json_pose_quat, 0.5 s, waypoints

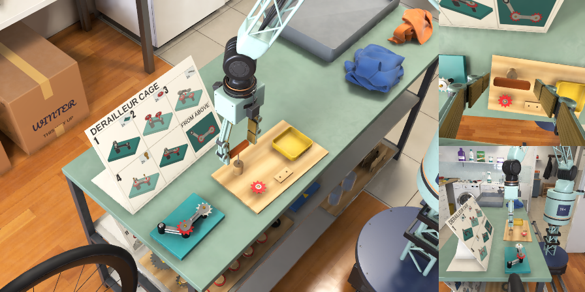R 506 -540 127, 1 4 -100, -100 5 -1, 104. Camera 1329 123 1385, -48 -43 -77, -68 74 1
{"arm": {"position": [0.506, -0.540, 0.127], "rotation": [0.016, -0.688, 0.725, 0.010], "gripper": 0.104}}

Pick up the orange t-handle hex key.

{"arm": {"gripper": 0.060}}
